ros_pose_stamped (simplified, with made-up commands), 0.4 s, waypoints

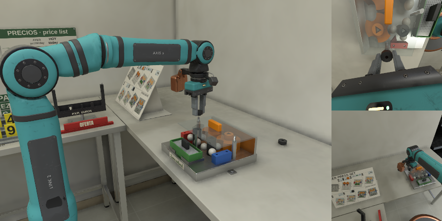R 538 263 135, 0 0 -100, -80 -60 0, 31. Camera 341 -632 446, 7 94 -32, 100 -9 -3
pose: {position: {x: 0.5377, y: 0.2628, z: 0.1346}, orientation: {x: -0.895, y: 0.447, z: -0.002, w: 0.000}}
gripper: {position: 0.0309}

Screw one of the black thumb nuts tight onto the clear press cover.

pose: {position: {x: 0.5378, y: 0.2627, z: 0.1303}, orientation: {x: -0.893, y: 0.450, z: 0.000, w: 0.001}}
gripper: {position: 0.0004}
